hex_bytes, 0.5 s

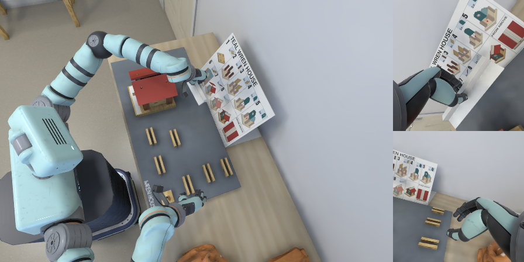R 50 780 98, -2 89 45, 100 0 4, 28, tips 13 19 105, 20 60 106, 5 60 105. L 68 818 548, -10 97 23, -91 0 -42, 8, tips 13 -30 104, 17 -50 105, 3 -50 105. Base. Camera 1044, 8 92 38, 100 -9 0

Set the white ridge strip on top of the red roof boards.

800800800800800800A4E8008008008008008008008008006549B07416DF8053D8FFF800800800800800800800800800800800800
